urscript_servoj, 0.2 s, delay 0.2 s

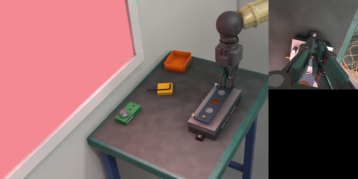R joints 126 34 62 102 118 79 -40, 720 -105 887, -1 0 -100, -99 -14 1, 9. Torso joints 401. Camera 120 808 1746, 61 -48 -62, -69 -71 -13
servoj([2.1942, 0.6006, 1.0778, 1.7876, 2.0548, 1.3817, -0.6988])
rq_move(236)
set_torso([0.401])

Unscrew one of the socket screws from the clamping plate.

servoj([2.1084, 0.6124, 1.1873, 1.7634, 1.9878, 1.4449, -1.5073])
rq_move(255)
